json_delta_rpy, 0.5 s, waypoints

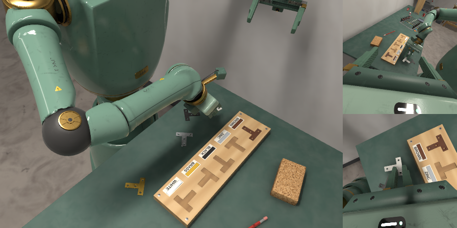R 412 41 52, 11 55 -83, 98 -19 1, 13. L 444 235 271, 26 -88 -40, -95 -30 3, 110. Camera 719 -481 676, -45 50 -74, 74 67 0

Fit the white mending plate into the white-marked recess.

{"right": {"position": {"x": 47.0, "y": -112.9, "z": 13.6}, "rotation": {"roll": -2.1, "pitch": 0.8, "yaw": -32.6}, "grip": 0.08}, "left": {"position": {"x": 0.1, "y": 0.0, "z": -0.1}}}
